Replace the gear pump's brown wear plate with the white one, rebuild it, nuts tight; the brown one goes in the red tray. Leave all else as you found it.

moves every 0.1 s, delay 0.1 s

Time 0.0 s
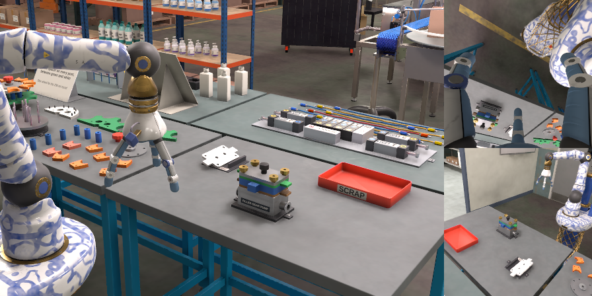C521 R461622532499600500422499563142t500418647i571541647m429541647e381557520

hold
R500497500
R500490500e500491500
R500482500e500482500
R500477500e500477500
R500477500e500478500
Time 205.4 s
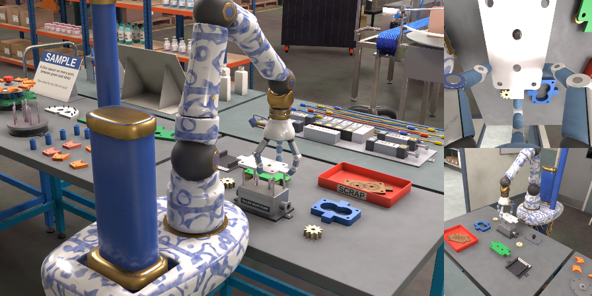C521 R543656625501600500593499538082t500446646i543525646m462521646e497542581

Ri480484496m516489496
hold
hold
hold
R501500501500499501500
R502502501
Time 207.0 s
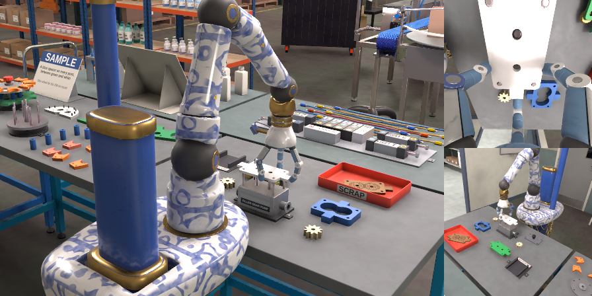C521 R543661625499600500592500539082t500445646i543525646m462521646e500544586

R500505500
R500505500
R500505500
R500506500
R500506500
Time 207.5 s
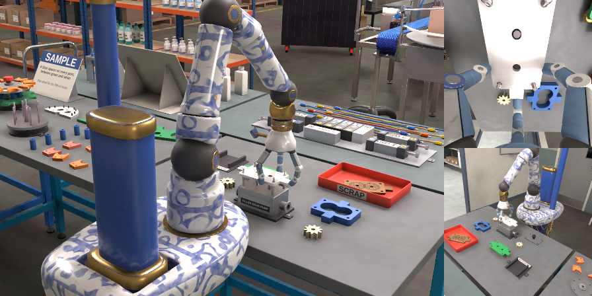C521 R543664625499600500592500539082t500445646i543524646m462521646e501545588

R500505500e498502506
R499505499
R499505499
R500505500
R500505500
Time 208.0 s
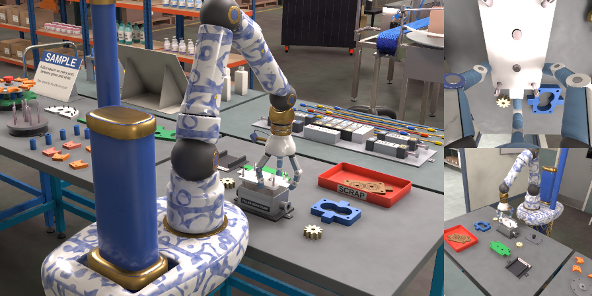C521 R543667625499600500592501539082t500445646i543525646m462521646e501546591

R500505500
R500505500
R500505500
R500505500
R500506500
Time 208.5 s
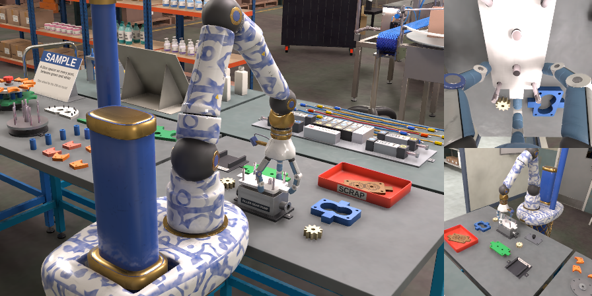C521 R543670625499600500592501539082t500445646i543524646m462521646e502547593

R500506500i481483496
R500505500
R500504499
R500504499
R500499500
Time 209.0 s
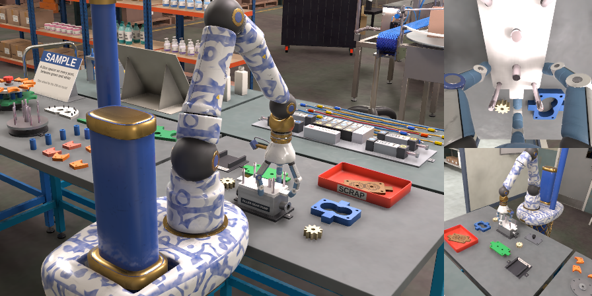C521 R543673625499600500592501539082t500445646i544524646m463520646e503547594

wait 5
Rt500509500i490492499m508495499
Rt500499500i500500501m501500500
Ri501500500m499500500
Rt500499500i501500500m499501500
Rt500498500i501500500m498501500
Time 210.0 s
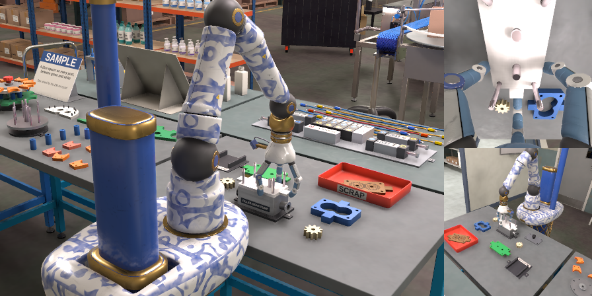C521 R543672625499600500592500539088t500442646i546526647m461522646e503547594

Rt500498500i502501500m498501500
Rt500492500i508505500m489507500
Ri509505499m487508500
Rt500496500i506504500
Rt500502500i502502500m494504500
hold
Rt500503500i499500500
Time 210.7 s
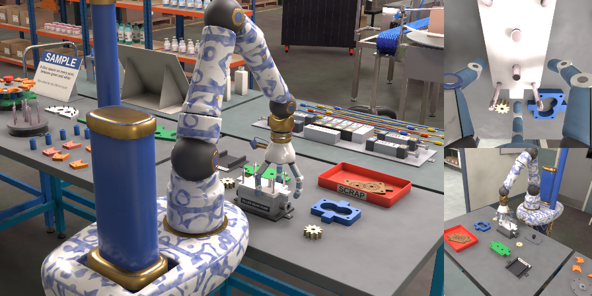C521 R543672625499600500592501539107t500438647i553531647m448530647e503547594

R500496500
R500490500
R500481499500499500500t500507500i496498500m505497500
R500472499500497500500t500512500i491495500m510495500
R502465497499495500500i490494500m510494500
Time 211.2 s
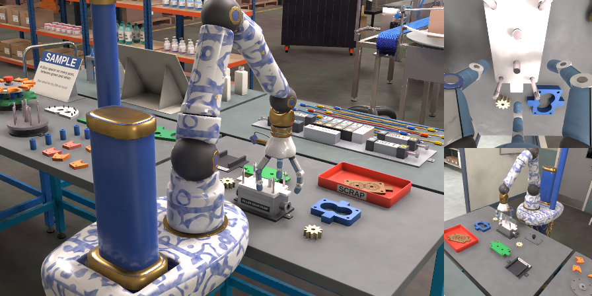C521 R543665625499600501591500541097t500445647i550529647m451528647e500545588

R506460493499494500500t500507500i490494500m510494500
R508465490500494500500t500504500i490494500m510494500
R508477488500496500500t500503500i490494500m509495500
R509488487499496500500t500506500i496498500m504498500
R512494483499496500500i496498500m504498500
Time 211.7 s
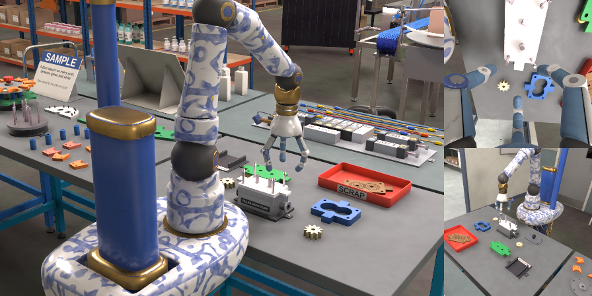C521 R547650620500600500587500549070t500454647i536521647m464520647e497541577

R518501475500493500500t500505500m502499500
R523511466500490500500t500505500
R526522461499486500500t500503500i496498499m504498499
R526530462499482500500t500508498i489493497m511494497
R522533467500480500500t500502500i497498500m502499500
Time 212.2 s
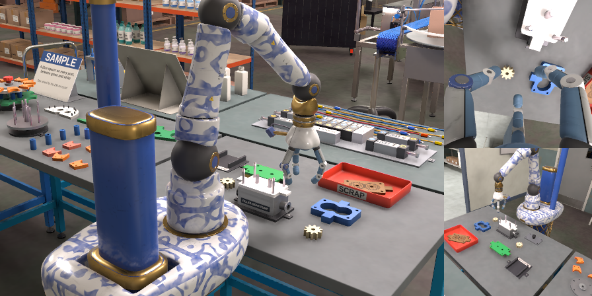C521 R558658603499600500575501566058t500461646i531518646m469518646e503542578

R516532475500480499500i502501501m497502501
R511526483500483499500t500497501
R506518490499487499500
R504518494499485500500t500499500
R504526494500478500500
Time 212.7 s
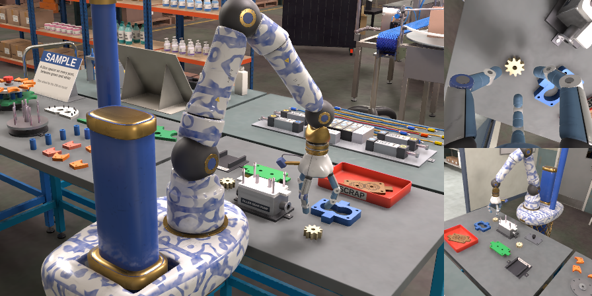C521 R564671594499600500551501586061t500461646i533519647m467519647e513546583

R504529495500474500500
R502525496500477500500
R500515499500484500500
R499506500
R500501500
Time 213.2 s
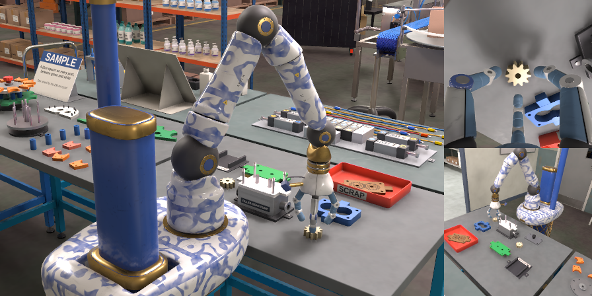C521 R565682593499600499521501598061t500461646i533519647m466520647e522551585

hold
hold
R500506500501500499500
R500512499
R500514499
R499513500
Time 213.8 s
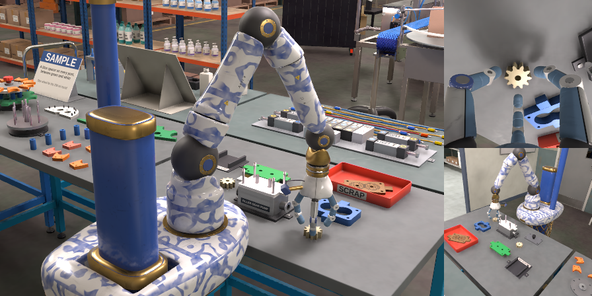C521 R565685593500600500521500598061t500461646i533519647m466520647e525553586

R499508500
R500503500
hold
R500500500t500502500i497499500m503498500
Rt500505500i495497500m505497500
R500500500500501500500
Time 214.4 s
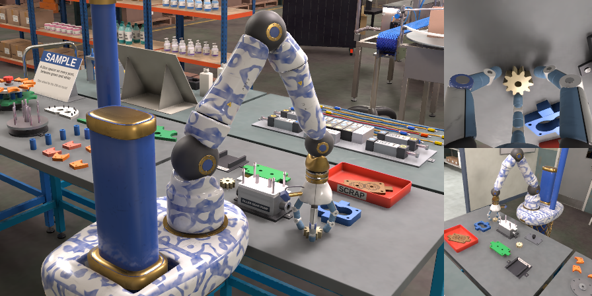C521 R565688593500600500521500598059t500462646i532519647m467519647e527554586

Rt500505500i495497500m505497500
Rt500505500i495497500m505497500
Rt500505500i495497500m505497500
Rt500499500i499500500m505497500
Rt500499500m502499500
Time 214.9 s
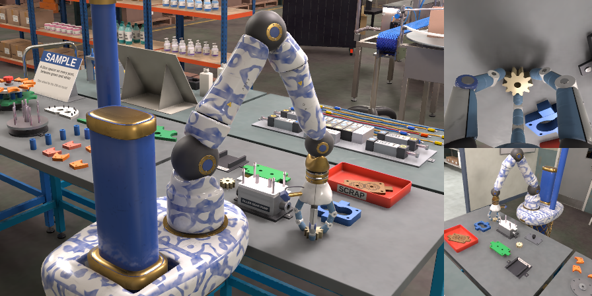C521 R565688593500600500521500598045t500468647i526515647m474515647e527554586

Rt500506498i492495497m506496497
Rt500512497i486491495m512493495
Rt500515495i481489492m517490492
hold
Rt500515495i485490493m513491494
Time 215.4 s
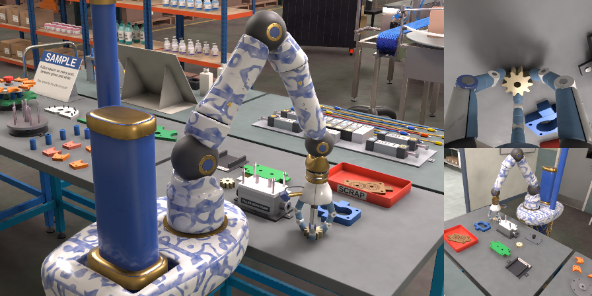C521 R565688593500600500521500598039t500469646i522515646m479514646e527554586

Ri488490494m512490494
hold
R500499500
R500493500e493496502
R499484501t500514495i489489494m511489494
R498472502
R497461504
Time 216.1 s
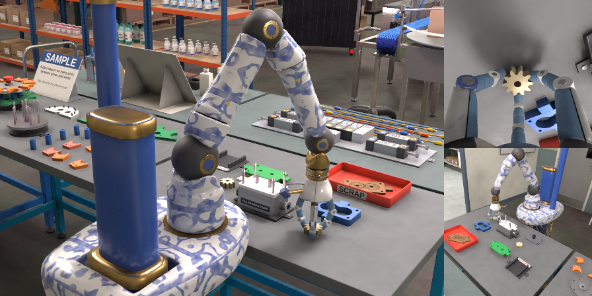C521 R564683593500600500521500598039t500469646i522514646m479514645e521550586

R493454508500499500500
R490453512
R488459515t500515495i489489495m510489495
R487468516
R489479513
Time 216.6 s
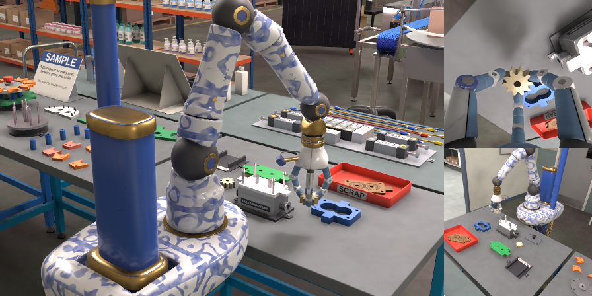C521 R560661598501600500521499598039t500468646i522514646m479513645e504542576

R492486510
R490488513i490488495m510488495
R485486518
R477484527
R471485534
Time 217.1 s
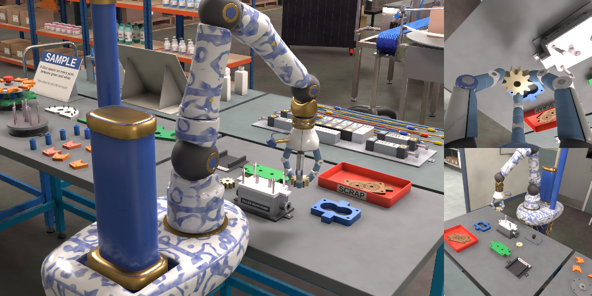C521 R553653606501600500521500598039t500468647i522514646m478513646e498540572

R467489539
R466494540
R466499540
R468505538i491488495m509488495
R474511530
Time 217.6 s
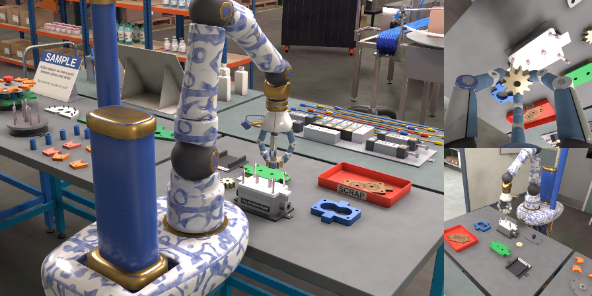C521 R536649626501600499521500598039t500468647i522514646m478513646e495540576

R481514522
R489514513
R494512507
R497513503t500516494i492489495m508488495
R498513501
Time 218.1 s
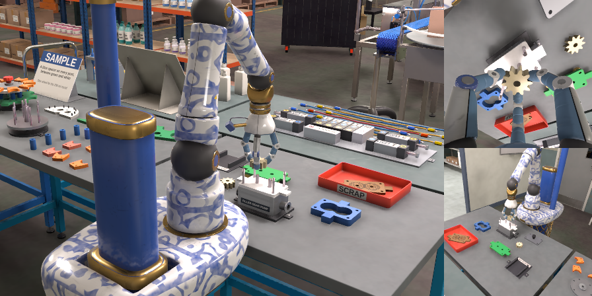C521 R529656635501600500521500598039t500468647i522513646m478512646e496542583

R500509501
hold
Ri493489495
hold
hold
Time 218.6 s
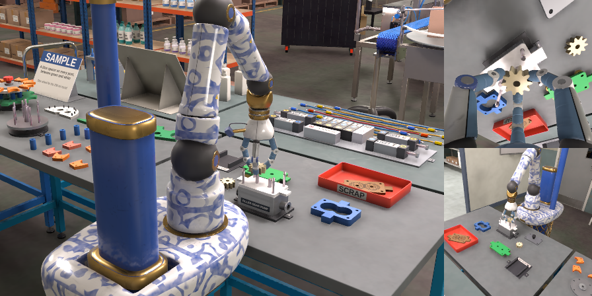C521 R529659636501600500521500598039t500467647i522513646m478512646e497543584

Ri494489496m508488495
R500500500500501500500
R500501500500502501500
R500501500500502501500
R500500500500502500500
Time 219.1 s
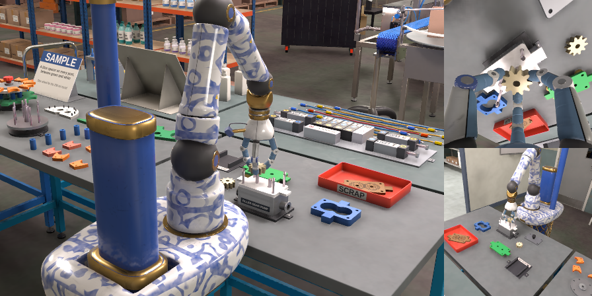C521 R529660636500600500522500597039t500467647i522513646m478512646e497543585

R500500500
R500500500500502500500
R501501500500502500500t500517494i495488496m507489495
R501500501500502500500
R500500501500502500500
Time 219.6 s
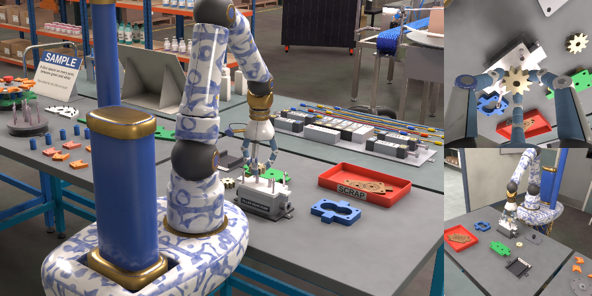C521 R529660636500600500525500597039t500467647i522512646m478512646e497543585

R500501500
R500503500500501500500
R500504500
R500505500
R500505500
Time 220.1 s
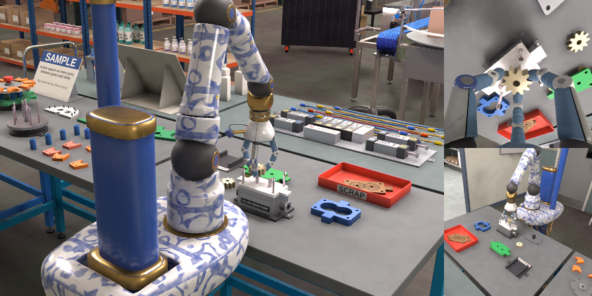C521 R529661636500600500527500596039t500467647i523512646m479512645e498543586

R500506500
R500506500
R500505499
R500505499
R500505500
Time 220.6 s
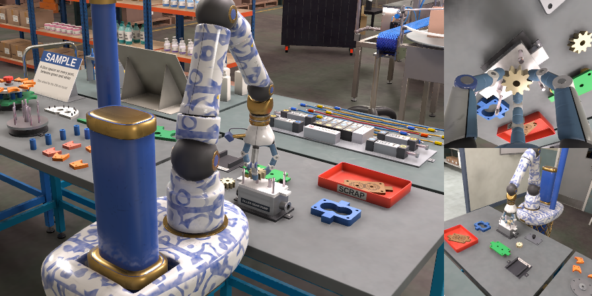C521 R529664636500600500527500596039t500467647i523512646m479512645e498544588

R500506500
R499506499
R500506499
R500506499
R499506499
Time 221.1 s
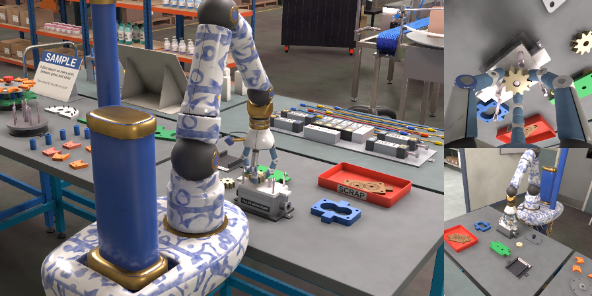C521 R529667636500600500528500596040t500467647i523512646m479512645e499545591

R499505499
R499505499
R500505499
R500499500
hold
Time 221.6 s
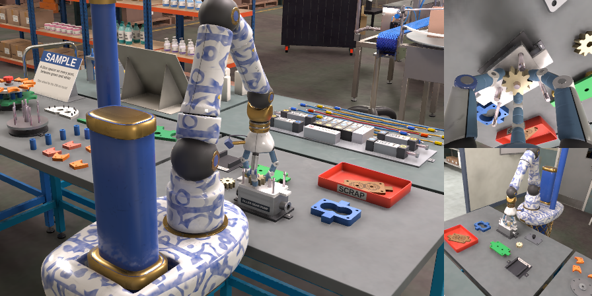C521 R529669636500600500527500596039t500467646i523512646m479512645e500546591

hold
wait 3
Rt500511497i496494498m504494498
Rt500502500i499499500m501499500
Rt500499500i501500500m499500500
Rt500498500i502500500m499500500
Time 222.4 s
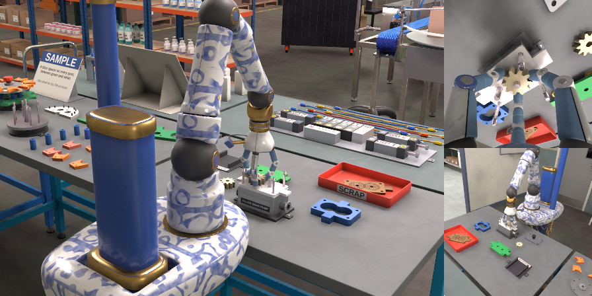C521 R529668636500600500527500596041t500466647i523513646m478513646e500546591

Rt500498500i502500500m498500500
Rt500498500i503501500m497501500
R500500499t500494500i509505500m490505500
Ri510506500m489506500
Rt500497500i507504501m492505501
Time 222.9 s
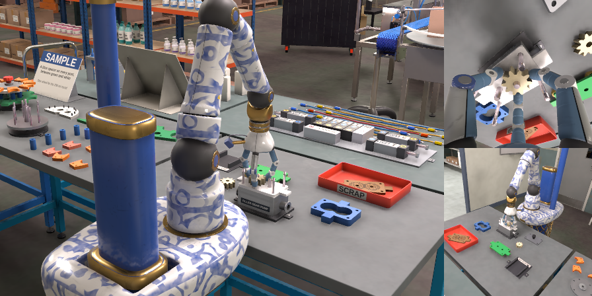C521 R529669636500600500527500596053t500461647i529516646m473516646e500546591

Rt500501500
R500497500i501501500
R500491500
R500485500
R500479500500501500500
